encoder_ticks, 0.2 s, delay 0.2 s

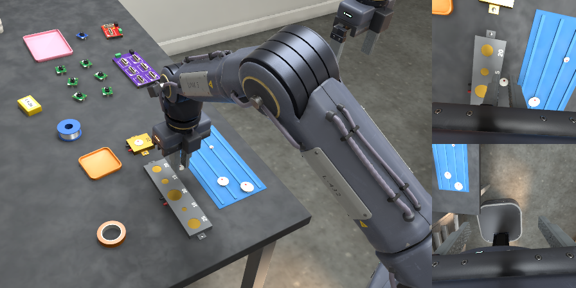R joints -31 24 -4 88 -16 78 32, 438 -79 1073, 0 0 -100, 0 -100 0, 110. L joints -2 55 -4 73 -20 52 7, 594 200 829, 3 -2 -100, -9 -100 1, 14. Torso joints 496. Camera 84 637 1544, 49 -52 -70, -67 -74 8
1693,2319,1999,3050,1861,2937,2411,110,2021,2671,2002,2874,1820,2643,2125,14,496

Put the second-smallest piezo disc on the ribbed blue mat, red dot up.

1693,2319,1999,3050,1861,2937,2411,110,1934,2699,1993,2921,1807,2598,2207,10,496
